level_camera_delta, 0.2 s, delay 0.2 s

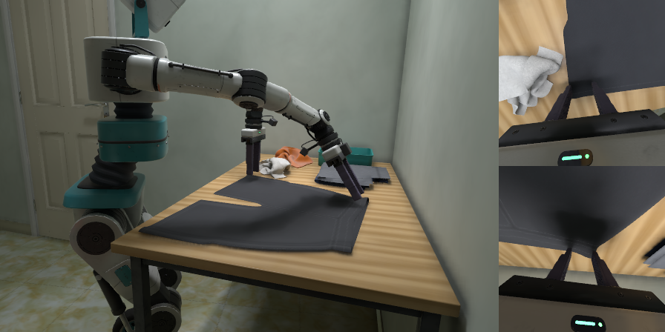R 344 306 989, 49 84 -23, 42 0 91, 50. L 20 303 1271, 0 100 0, -42 0 -91, 50. Base. Camera 1120, 0 22 98, 100 -2 0

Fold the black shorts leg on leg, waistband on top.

R500504500 L500511499500500500500
